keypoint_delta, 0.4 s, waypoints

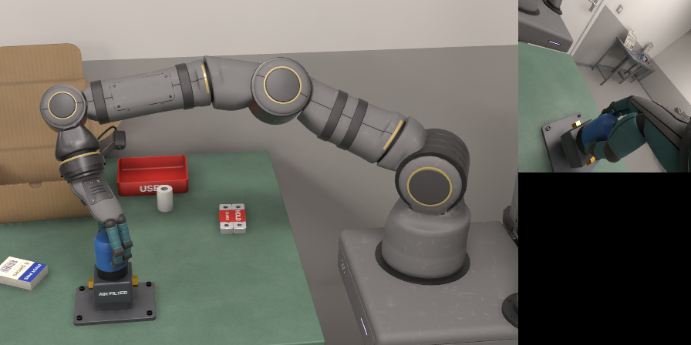R -208 711 1048, 0 100 1, 52 0 -85, 36, tips 15 15 105, 22 62 105, 6 64 105. Base. Camera 808, 0 48 88, 100 -1 0

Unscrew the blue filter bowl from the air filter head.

R500500500507500487491500512t499537486i497481495m499481493 B500500500
